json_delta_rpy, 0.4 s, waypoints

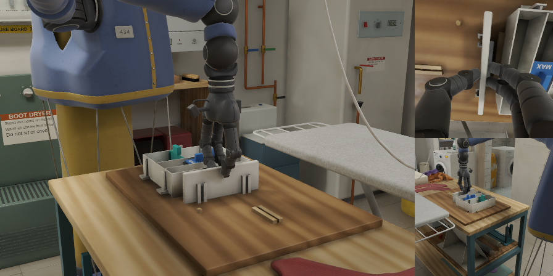R 795 -272 93, 0 0 -100, -95 31 0, 10, tips 0 -18 176, 15 15 178, -15 14 178. Camera 1494 -1053 429, -67 70 -25, 73 69 -1

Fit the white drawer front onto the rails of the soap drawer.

{"arm": {"position": {"x": -0.6, "y": 0.3, "z": 7.4}, "grip": 0.00, "thumb": {"thumb_x": 0.0, "thumb_y": 12.5, "thumb_z": -4.9}, "index": {"index_x": 0.0, "index_y": -8.4, "index_z": -2.7}, "middle": {"middle_x": 0.0, "middle_y": -10.3, "middle_z": -4.1}}}
